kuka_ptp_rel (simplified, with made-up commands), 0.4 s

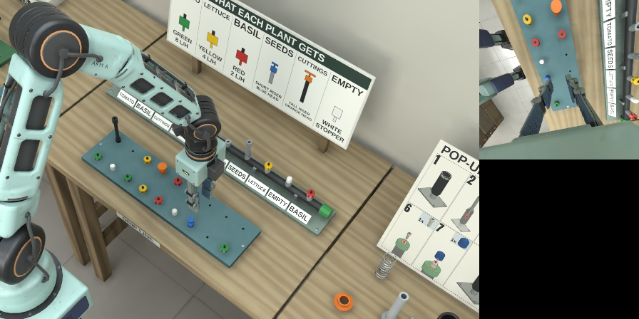R joints -14 31 -32 120 27 36 53, 434 -94 93, 0 0 -100, 100 1 0, 34. Torso joints 416. Base. Camera -144 -575 1290, 49 33 -81, 62 -78 6

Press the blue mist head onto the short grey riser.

PTP_REL {A1 1.48, A2 -1.30, A3 1.20, A4 5.70, A5 1.38, A6 -4.73, A7 -3.04}
